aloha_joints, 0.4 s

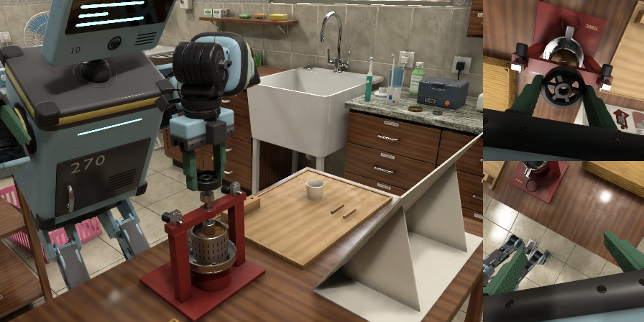R joints 151 73 -71 124 -59 98 -163, 371 -283 324, 30 31 -90, 70 -71 -1, 110. L joints 142 2 -90 59 108 -101 -117, 566 -8 244, 0 -1 -100, -7 100 -1, 57. Torso joints 352. Base. Camera 1143 -431 577, -69 61 -39, 67 74 -2
[2.475, 0.035, -1.568, 1.025, 1.882, -1.764, -2.045, 0.52, 2.627, 1.272, -1.235, 2.160, -1.035, 1.704, -2.849, 1.00, 0.352, 0.000, 0.000, 0.000]

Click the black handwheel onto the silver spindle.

[2.457, 0.045, -1.571, 1.053, 1.871, -1.747, -2.031, 0.43, 2.627, 1.272, -1.235, 2.160, -1.035, 1.704, -2.849, 1.00, 0.352, 0.000, 0.000, 0.000]
